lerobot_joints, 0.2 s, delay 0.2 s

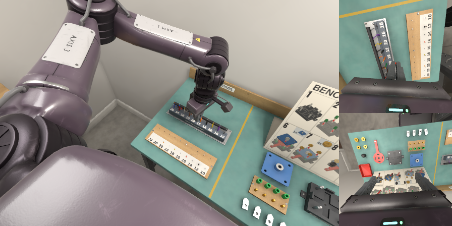R joints -25 140 23 98 -70 42 127, 483 -353 321, 0 0 -100, 0 100 0, 110. L joints 101 36 -113 102 -72 6 -129, 471 154 112, -1 0 -100, -97 24 1, 3. Torso joints 821. Base. Head 35 54. Camera 117 41 642, 47 33 -81, 57 -82 0
{"right_j1.pos": -24.9, "right_j2.pos": 140.0, "right_j3.pos": 23.3, "right_j4.pos": 98.0, "right_j5.pos": -70.1, "right_j6.pos": 41.7, "right_j7.pos": 127.2, "right_grip.pos": 100, "left_j1.pos": 101.3, "left_j2.pos": 35.6, "left_j3.pos": -113.4, "left_j4.pos": 101.9, "left_j5.pos": -71.9, "left_j6.pos": 5.7, "left_j7.pos": -128.8, "left_grip.pos": 3, "t1.pos": 821.4, "forward.pos": 0.0, "left.pos": 0.0, "turn_left.pos": 0.0, "pan.pos": 34.9, "tilt.pos": 54.4}

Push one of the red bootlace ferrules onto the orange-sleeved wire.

{"right_j1.pos": -24.7, "right_j2.pos": 139.8, "right_j3.pos": 23.3, "right_j4.pos": 98.3, "right_j5.pos": -70.2, "right_j6.pos": 41.6, "right_j7.pos": 127.3, "right_grip.pos": 100, "left_j1.pos": 100.2, "left_j2.pos": 31.4, "left_j3.pos": -114.0, "left_j4.pos": 91.6, "left_j5.pos": -71.1, "left_j6.pos": 7.9, "left_j7.pos": -134.4, "left_grip.pos": 0, "t1.pos": 821.3, "forward.pos": 0.1, "left.pos": 0.0, "turn_left.pos": 0.0, "pan.pos": 34.8, "tilt.pos": 54.4}
